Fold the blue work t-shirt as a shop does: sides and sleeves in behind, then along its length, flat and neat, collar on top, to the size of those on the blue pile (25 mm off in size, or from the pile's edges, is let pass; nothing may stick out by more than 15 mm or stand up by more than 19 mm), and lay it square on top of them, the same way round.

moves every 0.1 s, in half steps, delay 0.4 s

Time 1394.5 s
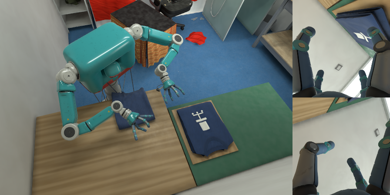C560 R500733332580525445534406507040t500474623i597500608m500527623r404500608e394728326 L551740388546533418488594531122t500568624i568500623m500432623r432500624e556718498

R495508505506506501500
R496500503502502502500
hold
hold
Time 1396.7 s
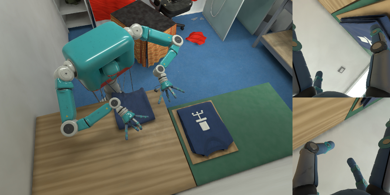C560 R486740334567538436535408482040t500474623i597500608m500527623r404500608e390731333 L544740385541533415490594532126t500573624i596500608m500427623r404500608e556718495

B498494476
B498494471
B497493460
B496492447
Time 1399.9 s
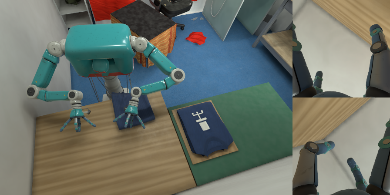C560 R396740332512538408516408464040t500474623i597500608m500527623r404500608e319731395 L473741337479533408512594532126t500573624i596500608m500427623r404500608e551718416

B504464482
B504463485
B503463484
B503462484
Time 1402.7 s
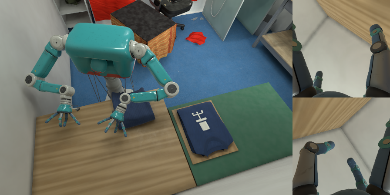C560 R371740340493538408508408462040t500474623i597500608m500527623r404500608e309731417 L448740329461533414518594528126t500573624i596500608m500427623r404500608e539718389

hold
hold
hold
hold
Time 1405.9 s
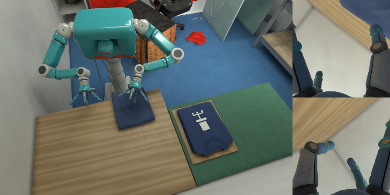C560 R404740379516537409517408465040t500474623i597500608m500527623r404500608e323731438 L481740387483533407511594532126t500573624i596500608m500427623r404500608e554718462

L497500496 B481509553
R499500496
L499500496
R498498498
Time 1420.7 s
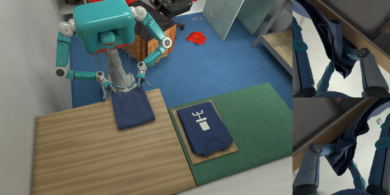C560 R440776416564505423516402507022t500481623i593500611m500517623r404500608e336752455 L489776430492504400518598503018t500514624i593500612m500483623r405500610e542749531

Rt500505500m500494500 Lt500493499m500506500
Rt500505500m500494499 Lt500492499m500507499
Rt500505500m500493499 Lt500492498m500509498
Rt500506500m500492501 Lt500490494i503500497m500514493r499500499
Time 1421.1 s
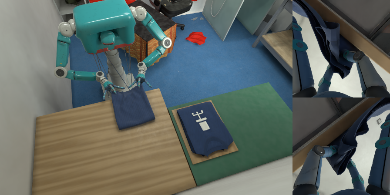C560 R440776416564505423516402507012t500486623i593500611m500512624r404500608e336752455 L489776430492504400518598503007t500508624i593500612m500487624r405500610e542749531

Rt500507499m500491501 Lt500476484i501500499m500532478r501500501
Rt500508499m500490499 Lt500466471i499500501m500544458r504500503
Rt500515491i502500498m500474486r502500502 Lt500464467i496500503m500545452r506500505
Rt500528480i500500499m500455466r504500503 Li496500503r506500504
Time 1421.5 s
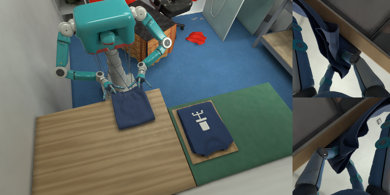C560 R440776416564505423516402507006t500490624i593500611m500509625r404500608e336752455 L489776430492504400518598503004t500506626i593500612m500488626r405500610e542749531

Rt500536467i497500502m500446443r505500504 Li495500503r505500504
Ri496500503m500447444r505500504 Li495500503r506500504
Ri497500502r505500504 Li495500503r506500504
R502498500i498500501r505500504 L498496500500500502500i494500503r504500502e501496494
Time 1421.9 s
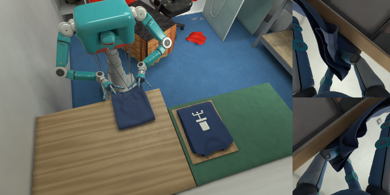C560 R440776417564505423516402507002t500491626i592500612m500506628r405500609e336752455 L489776430492504400518598503001t500504625i590500614m500489625r409500613e542749531

R504498497502500498500r506500504 L500498498i494500503r503500502
R503498495i501500499r506500504 L501498496500498502500i494500503r503500502
R503498495r506500503 L501498496i495500503r503500502
R503498493502500498500i503500498r506500503 L499498496500500502500i496500502r501500501
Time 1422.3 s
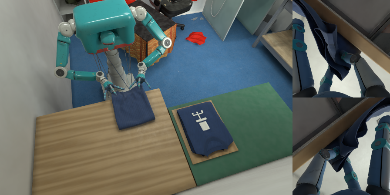C560 R440776416564505423516402507001t500491625i585500617m500505627r410500614e336752455 L489776430492504400518598503001t500504625i584500618m500489625r416500618e542749531

Rr506500503 L499496494501500504500
R501498496 L501496494r499500499
R503498495502500498500r504500502 L501498496500500502500r497500498
Rr504500502 L500498498
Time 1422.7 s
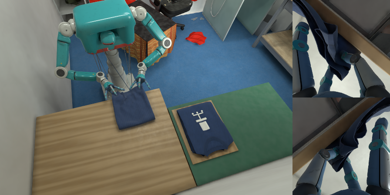C560 R441776415564505423515401506001t500491625i581500620m500505627r418500618e337752455 L489776429493505400516599503001t500504625i577500621m500489625r419500620e541749530

hold
hold
hold
hold
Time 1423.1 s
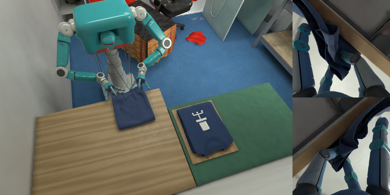C560 R441776414564505423514401505001t500491625i582500619m500505627r423500621e337752455 L489776428493505400514599504001t500504625i575500622m500489625r419500620e541749530

hold
hold
hold
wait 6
R500496500 L500496500
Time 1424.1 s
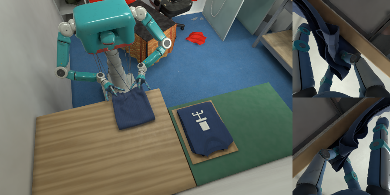C560 R441776414564505423513401505001t500491625i582500619m500505627r425500622e337752455 L489776428493505400514599504001t500504625i575500622m500489625r418500619e541749529

R500494500502500502500 L500494500502500502500
R500492500504500501500 L500492500504500501500
R498490500504500501500 L500490502506500501500
R498488498506500501500 L502488502509500503500
R498484498510502502500 L502486500509500505500
R500482498512502502500 L502482498511498504500
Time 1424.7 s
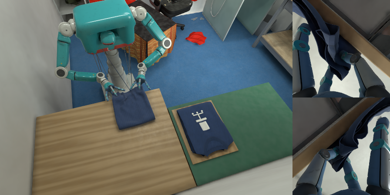C560 R441776414564506423514401504001t500491625i583500619m500505627r425500622e337752455 L489776428493505400513599504001t500504625i575500622m500489625r417500619e541749529

R500480498514500502500 L502480498513498506500
R499478496517500504500e496476476 L504478499515500506500
R499474496517500504500e498472472 L504476499517500506500
R499474496517500504500 L502474498517500508500
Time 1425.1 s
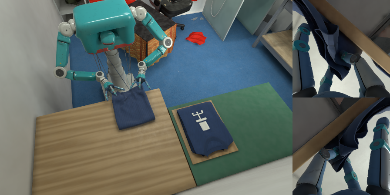C560 R441774414564511424515401498001t500491625i583500619m500505627r425500622e336750453 L490774428492511401511599510001t500504625i575500622m500489625r417500619e543746529

R497474496519502505500 L502474498517500508500
R499472496519502505500 L502474498517500508500
R501472496519500503500 L503474495519500507500
R499474494519502503500 L503472495519498507500e514454474
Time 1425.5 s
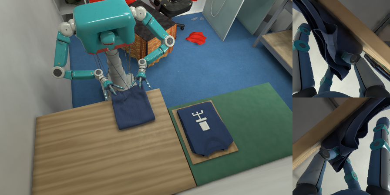C560 R441770413563521426517402487001t500491625i583500619m500505627r425500622e336746449 L490770427493521403506598521001t500504625i575500622m500489625r417500619e547741526

R499472494519502503500 L501474496517498508500e512454474
R501472494517502504500 L503474495517498508500
R501474494517502506500 L505474495517500508500
R501472494519502505500 L503472493517500508500
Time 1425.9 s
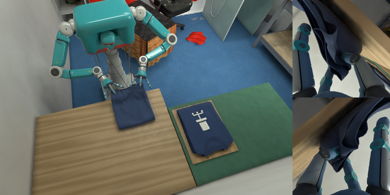C560 R441765412562534429520406473001t500491625i583500619m500505627r425500622e336740444 L491765426491534406500594534001t500504625i575500622m500490625r417500619e551733521

R501470494519502503500 L503470493517498508500
R501470494519502503500 L501470496517498508500
R501470492519502503500 L503470495517498508500
R501468492519502503500e507458479 L505468493519498507500
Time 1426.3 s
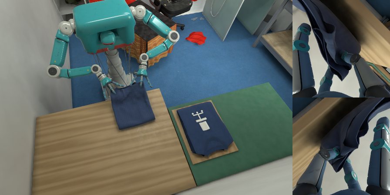C560 R441760411560545434522411460001t500491625i583500619m500505627r425500622e337733439 L491760425489545411494589546001t500504625i575500622m500490625r417500619e553723516

R503466491519502503500 L505468493519498505500
R503466491519502505500 L503468493517498506500
R501466492519502505500 L503466493517498508500
R501462492517502504500 L503462493517498508500
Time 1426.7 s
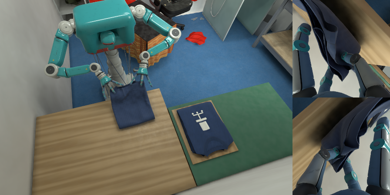C560 R441754409558556441524419447000t500491625i583500619m500505627r425500622e338726435 L492754423487555418488582557001t500504625i575500622m500490625r417500619e555714512

R501462492517502504500 L503462493517498508500
R501464494517502504500 L501466494515498506500
R501468496515502504500 L501468494515498506500e496464488
R501472496512502502500 L501472496513500506500e494468489
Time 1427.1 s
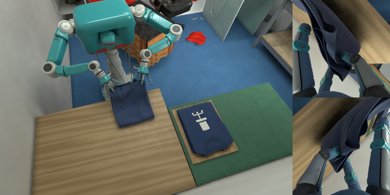C560 R442746407555567450526429435000t500491625i583500619m500505627r425500622e341716430 L493746421485566427482571568001t500504625i575500622m500490625r417500619e555702508

R501474496510502502500 L502476498511500504500
R501478496509502503500 L502480498509498503500
R502482500506500501500 L502482498506498501500
R500488500504500501500 L500486500504500501500
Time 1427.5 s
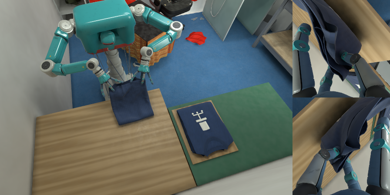C560 R442740406553573457527437427000t500491625i583500619m500505627r425500622e342711428 L493740420482573434479563575001t500504625i575500622m500490625r417500619e554696506

hold
R500494502 L500494502
hold
hold
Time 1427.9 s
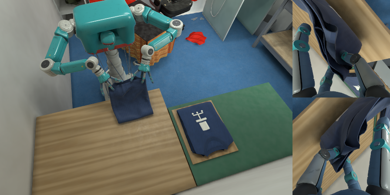C560 R443736405552576461527442423000t500491625i583500619m500505627r425500622e344708427 L494736419481577439476557579001t500504625i575500622m500490625r417500619e553692504

hold
hold
hold
L499498504
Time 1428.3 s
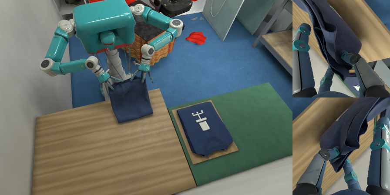C560 R443736405551577462527443422000t500491625i583500619m500505627r425500622e344707427 L494735419480577439476556579001t500504625i575500622m500490625r417500619e553692504

hold
hold
hold
hold
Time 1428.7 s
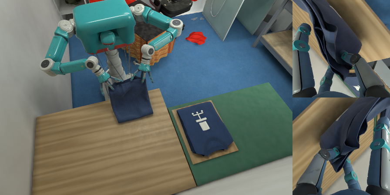C560 R443735405551577462527443422000t500491625i583500619m500505627r425500622e344707427 L494735419480577439476556579001t500504625i575500622m500490625r417500619e553692504

hold
hold
hold
hold
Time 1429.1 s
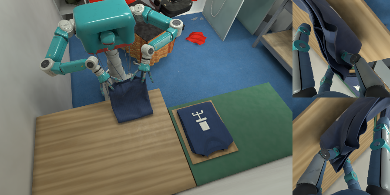C560 R443735405551577462527443422000t500491625i583500619m500505627r425500622e344707427 L494736419480577439476556579001t500504625i575500622m500490625r417500619e554692504

hold
hold
hold
hold
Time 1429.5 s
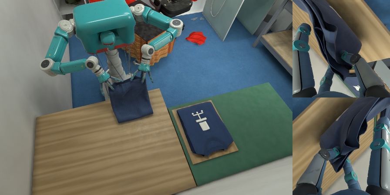C560 R443736405551577462527443422000t500491625i583500619m500505627r425500622e344707427 L494736419480577439476556579001t500504625i575500622m500490625r417500619e554692504

hold
hold
hold
hold
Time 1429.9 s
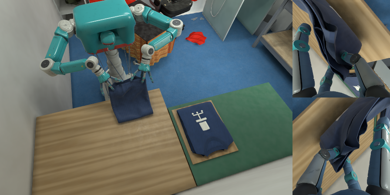C560 R443736405551577462527443422000t500491625i583500619m500505627r425500622e344707427 L494736419480577439476556579001t500504625i575500622m500490625r417500619e554692504

hold
hold
hold
hold
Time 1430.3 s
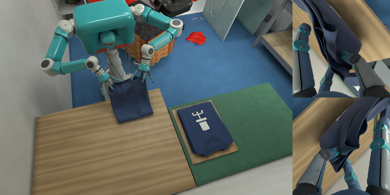C560 R443736405551577462527443422000t500491625i583500619m500505627r425500622e344707427 L494736419480577439476556579001t500504625i575500622m500490625r417500619e554692504

hold
hold
hold
hold
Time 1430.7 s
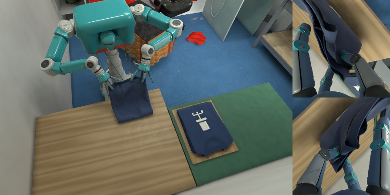C560 R443736405551577462527443422000t500491625i583500619m500505627r425500622e344707427 L494736419480577439476556579001t500504625i575500622m500490625r417500619e554692504

hold
hold
hold
hold
